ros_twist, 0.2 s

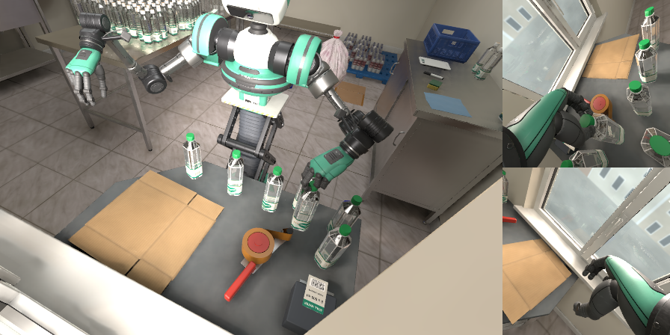R 528 -330 372, 17 7 -98, 94 29 19, 54, tips 15 12 124, 24 81 126, 6 81 125, -10 40 66, -21 39 59. L 471 381 280, 0 0 -100, -71 71 0, 19, tips 15 -29 124, 24 -61 125, 5 -65 125, -10 -43 56, -22 -42 51. Base. Camera 971 354 792, -66 -22 -72, -40 91 8

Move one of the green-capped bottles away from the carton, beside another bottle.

right_twist: {linear: {x: 0.000, y: 0.000, z: 0.000}, angular: {x: 0.00, y: 0.00, z: 0.00}}
right_gripper: {position: 0.054}
right_thumb: {thumb_x: 0.000, thumb_y: 0.000, thumb_z: 0.000}
right_index: {index_x: 0.000, index_y: 0.000, index_z: 0.000}
right_middle: {middle_x: 0.000, middle_y: 0.000, middle_z: 0.000}
right_ring: {ring_x: 0.000, ring_y: 0.000, ring_z: 0.000}
right_little: {little_x: 0.000, little_y: 0.000, little_z: 0.000}
left_twist: {linear: {x: -0.096, y: 0.070, z: -0.143}, angular: {x: 0.00, y: 0.00, z: 0.00}}
left_gripper: {position: 0.004}
left_thumb: {thumb_x: 0.000, thumb_y: 0.000, thumb_z: 0.000}
left_index: {index_x: 0.000, index_y: 0.000, index_z: 0.000}
left_middle: {middle_x: 0.000, middle_y: 0.000, middle_z: 0.000}
left_ring: {ring_x: 0.000, ring_y: 0.000, ring_z: 0.000}
left_little: {little_x: 0.000, little_y: 0.000, little_z: 0.000}
cmd_vel: {linear: {x: 0.000, y: 0.000}, angular: {z: 0.00}}
